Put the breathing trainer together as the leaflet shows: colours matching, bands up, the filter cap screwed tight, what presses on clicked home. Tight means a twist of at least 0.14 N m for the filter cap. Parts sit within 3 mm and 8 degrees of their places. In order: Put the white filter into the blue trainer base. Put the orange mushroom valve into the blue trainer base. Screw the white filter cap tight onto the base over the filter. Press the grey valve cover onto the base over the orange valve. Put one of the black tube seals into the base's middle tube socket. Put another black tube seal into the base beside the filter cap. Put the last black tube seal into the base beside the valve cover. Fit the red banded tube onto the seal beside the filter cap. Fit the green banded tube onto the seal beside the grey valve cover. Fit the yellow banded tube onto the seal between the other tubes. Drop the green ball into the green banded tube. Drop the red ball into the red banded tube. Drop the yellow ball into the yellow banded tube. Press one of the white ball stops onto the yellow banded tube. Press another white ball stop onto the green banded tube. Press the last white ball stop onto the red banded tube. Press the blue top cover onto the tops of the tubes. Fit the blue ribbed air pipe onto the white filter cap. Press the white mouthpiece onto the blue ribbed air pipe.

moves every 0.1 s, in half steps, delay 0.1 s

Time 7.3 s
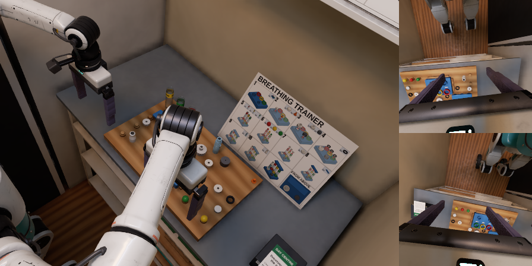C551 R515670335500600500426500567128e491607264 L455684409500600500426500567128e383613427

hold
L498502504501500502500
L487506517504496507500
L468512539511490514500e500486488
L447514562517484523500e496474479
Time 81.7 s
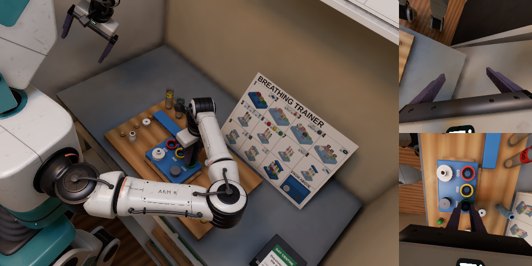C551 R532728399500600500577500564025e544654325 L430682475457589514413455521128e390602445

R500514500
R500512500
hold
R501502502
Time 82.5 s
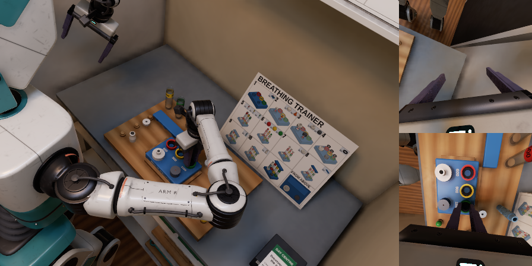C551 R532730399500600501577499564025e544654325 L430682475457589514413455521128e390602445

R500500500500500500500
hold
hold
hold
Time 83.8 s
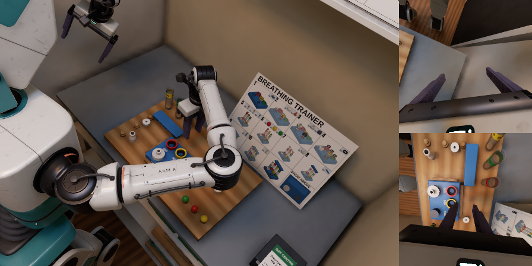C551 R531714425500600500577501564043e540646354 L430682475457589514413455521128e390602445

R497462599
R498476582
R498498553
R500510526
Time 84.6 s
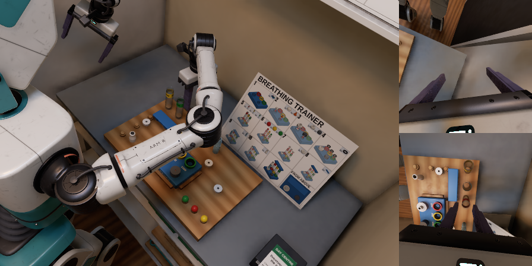C551 R530708447500600500577500564043e531645371 L430682475457589514413455521128e390602445

R503510501
R503522501
R502538499
R502546499
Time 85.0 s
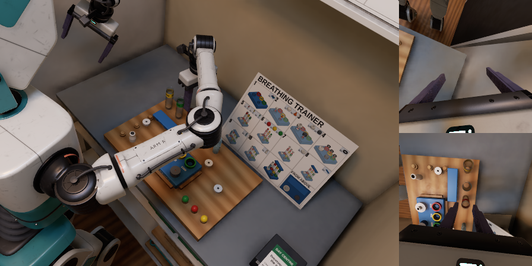C551 R531713447500600500577500564043e532647371 L430682475457589514413455521128e390602445

R502540499
R500528500
R500514500
R500504500
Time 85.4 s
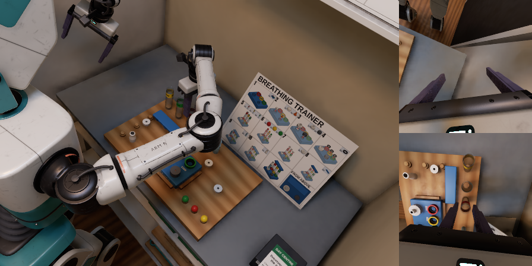C551 R531720447500600500577500564043e532650371 L430682475457589514413455521128e390602445

hold
R500500500500500500471
hold
hold
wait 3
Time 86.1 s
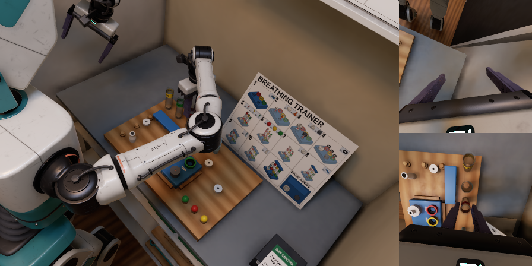C551 R531720447500600500577500564029e532650371 L430682475457589514413455521128e390602445

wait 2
R500492500
R500478500
R499456498
R498430497
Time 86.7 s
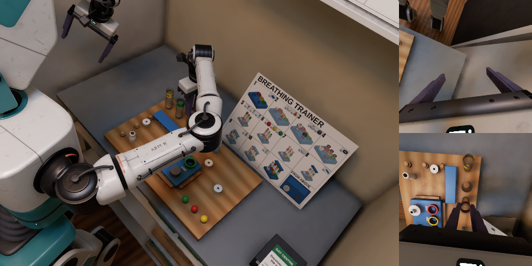C551 R531716446500600500577500564029e532648371 L430682475457589514413455521128e390602445

R490424480
R474440452
R462468429
R457498418e530488431
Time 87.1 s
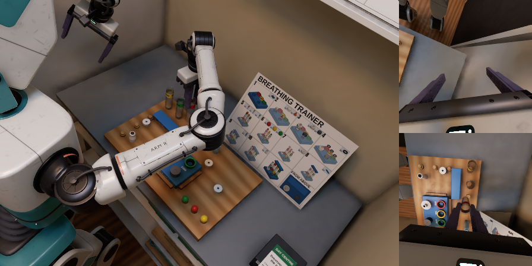C551 R526702437501600501577499564029e536642363 L430682475457589514413455521128e390602445

R456518416e528500432
R456524419e524510437
R463520431e517510452
R474514452e510508467
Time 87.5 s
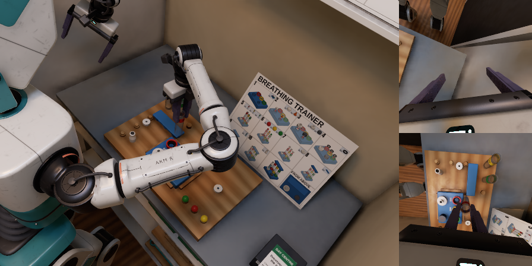C551 R517706420501600501577499564029e541643349 L430682475457589514413455521128e390602446

R486508474e504500483
Re501500494
hold
hold
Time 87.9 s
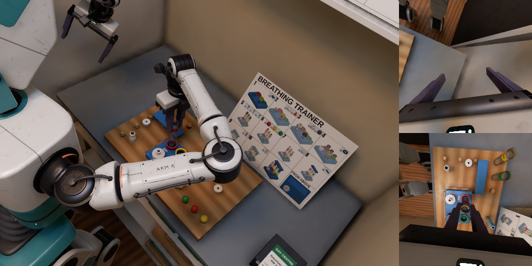C551 R515707417500600500577500564029e541643347 L430682475457589514413455521128e390602445

hold
R500512500
R499522498
R499524498
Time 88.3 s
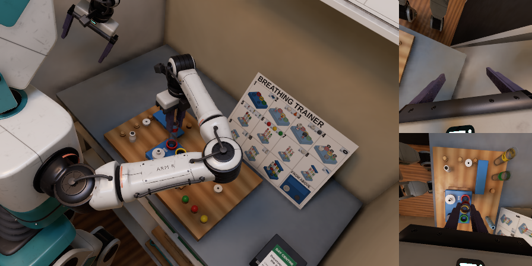C551 R515709417500600500577500564029e542644347 L430682475457589514413455521128e390602445

R500522500
R501522502
R500524500
R500526500
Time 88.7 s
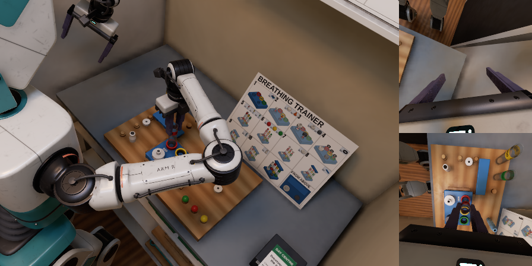C551 R515711417500600500577500564029e542645347 L430681475457589514413455521128e390602445

hold
hold
R500514500
R500504500500500500510
R500502500
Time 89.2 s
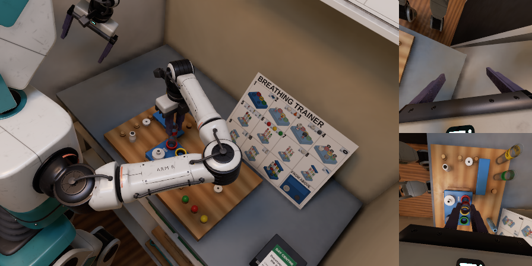C551 R515711417500600500577500564029e542645347 L430682475457589514413455521128e390602446

hold
hold
hold
R500500500
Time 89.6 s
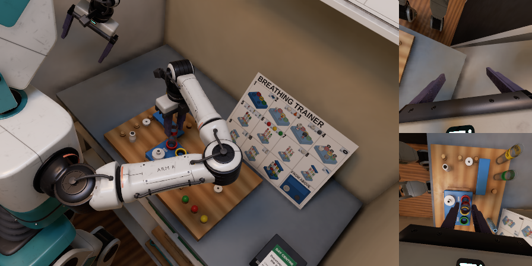C551 R515712417500600500577500564039e542646347 L430682475457589514413455521128e390602445

R500496500
R500486500
R500470500
R501442502
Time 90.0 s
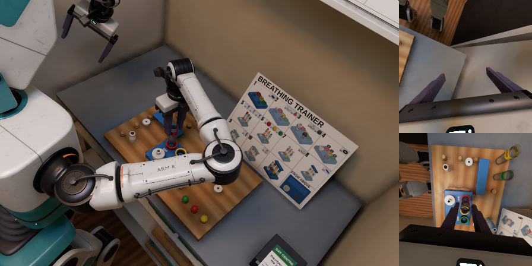C551 R515707417500600500577499564039e542644347 L430682475457589514413455521128e390602445

R501422509500500500505
R503432534
R506458562
R509496582e473488569
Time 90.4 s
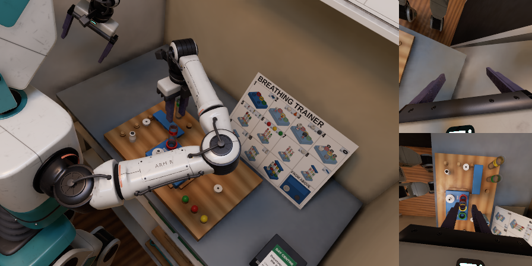C551 R516694424500600500577500564040e539639353 L430682475457589514413455521128e390602445

R509528589
R510542591
R510546591
R509544589
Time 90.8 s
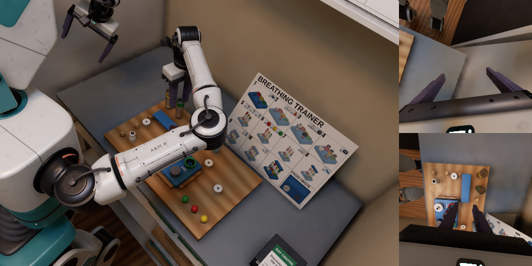C551 R518702444500600499577501564044e531641370 L430682475457589514413455521128e390602445

R508540580
R507532560
R506520539
R505510518
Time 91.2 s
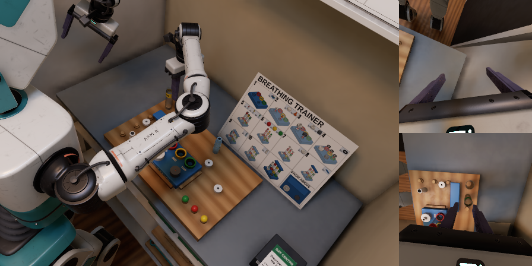C551 R519708458500600500577500564044e523645382 L430682475457589514413455521128e390602445

hold
hold
hold
R503510501
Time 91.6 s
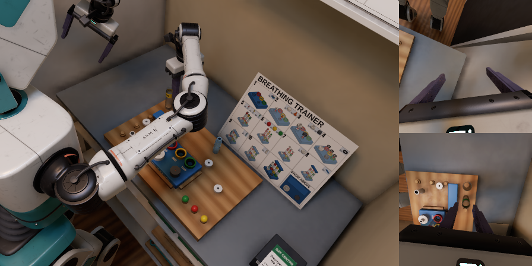C551 R519709458500600500577500564044e523645383 L430682475457589514413455521128e390602445

R504522502
R503538501
R500546500
R500540500
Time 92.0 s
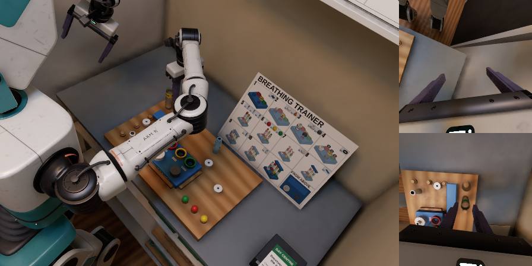C551 R520717458500600500577500564044e523649383 L430682475457589514413455521128e390602445

R500528500
R500514500
hold
hold
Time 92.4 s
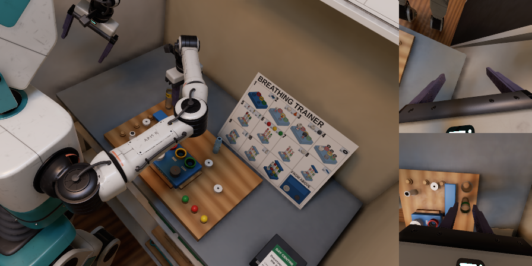C551 R520720458500600500577499564044e524651383 L430682475457589514413455521128e390602445

R500500500500500500471
hold
hold
hold
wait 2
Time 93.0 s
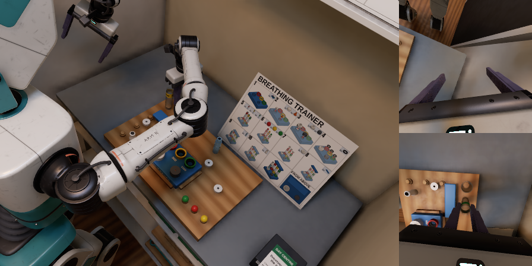C551 R520720458500600500577499564029e524651383 L430682475457589514413455521128e390602445

R500498500
R500486500
R501466497
R502440489
R506424475
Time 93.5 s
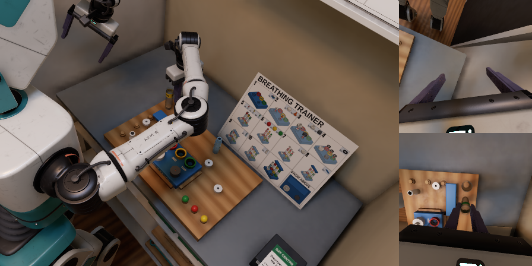C551 R520710456501600501577499564029e524647381 L430682475457589514413455521128e390602445

R512436448
R518460420
R521482403
R523496398e550494407
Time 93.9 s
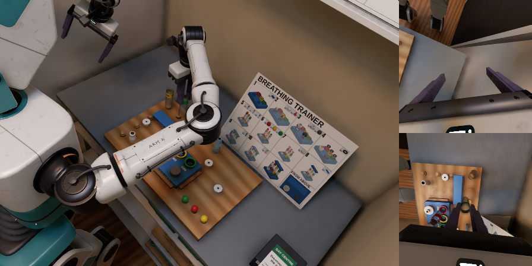C551 R524702439501600501577498564029e534642366 L430682475457589514413455521128e390602445

R523502398e541498405
R521502399e534504405
R520504397497500502500e527508405
R521502399
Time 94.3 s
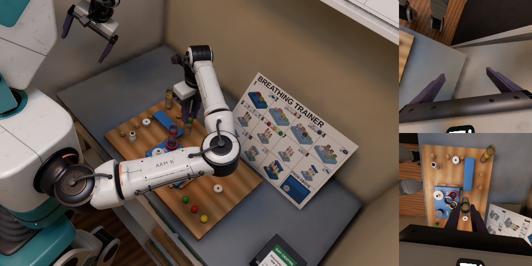C551 R529703416501600501577499564029e542643345 L430682475457589514413455521128e390602445

R522508401
R520512409
R512518438
R507522470
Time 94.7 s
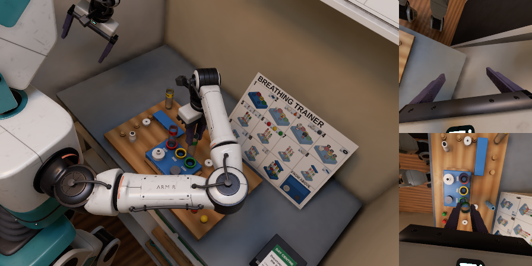C551 R532705401500600501577499564029e544646327 L430682475457589514413455521128e390602445

R502516489
hold
hold
hold
R500510500
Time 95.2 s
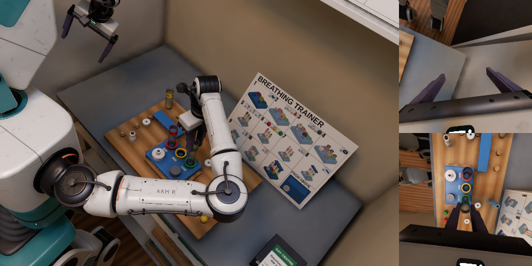C551 R532707399500600500577500564029e544647325 L430682475457589514413455521128e390602445

R500520500
R501524497
R500524500
R500522500
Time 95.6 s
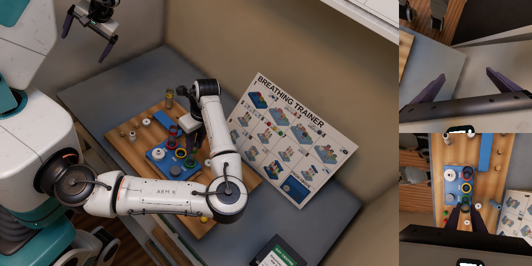C551 R532711399500600500577500564029e544649325 L430682475457589514413455521128e390602445

R500524500
R500526500
hold
hold
R500514500
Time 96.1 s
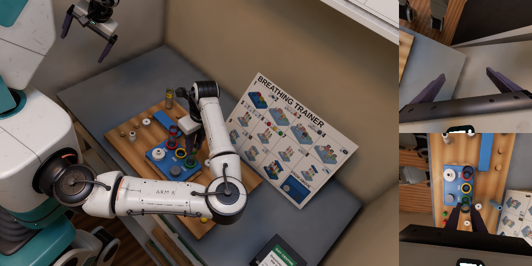C551 R532711399501600500577499564029e544649325 L430682475457589514413455521128e390602445

R500504500501500502510
R500502500
R500502500
hold
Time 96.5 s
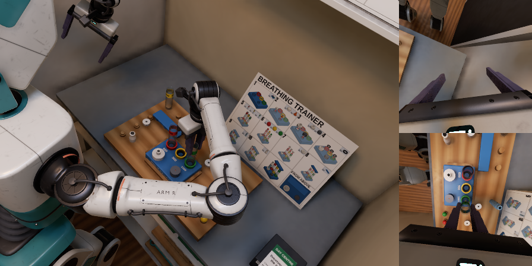C551 R532711399500600500577500564035e544649325 L430682475457589514413455521128e390602445

hold
R500500500500500500500
R500496500
R500482500
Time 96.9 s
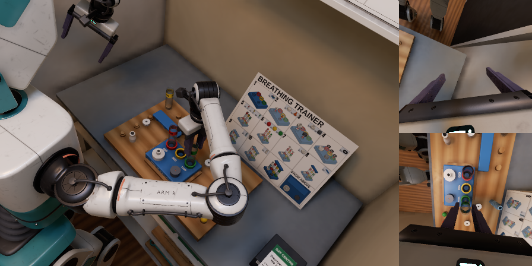C551 R532711399500600500577500564039e544649325 L430682475457589514413455521128e390602445

R500462500
R499434506
R494414513500500500505e495462522
R485428543
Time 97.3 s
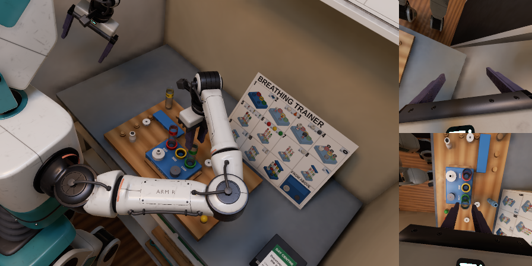C551 R532698401500600501577499564039e543644327 L430682475457589514413455521128e390602445

R475460575
R469496596
R466520600
R466528600
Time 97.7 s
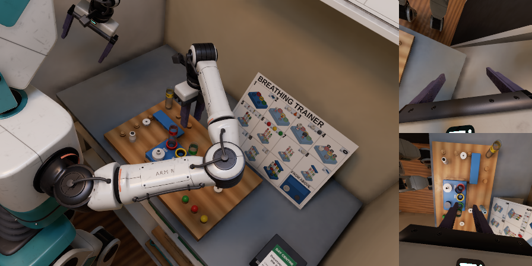C551 R525695422500600500577500564044e541640347 L430682475457589514413455521128e390602445

R465530601
R466530602
R466530602
R467530601
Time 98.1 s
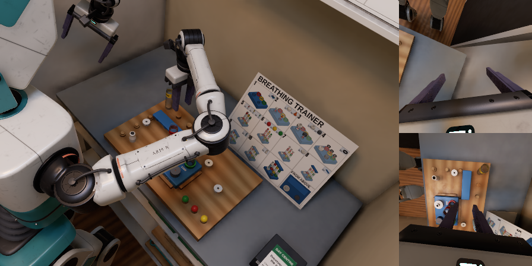C551 R518701441500600499577501564044e532641368 L430682475457589514413455521128e390602445

R467530601
R466530600
R469528593
R478522573
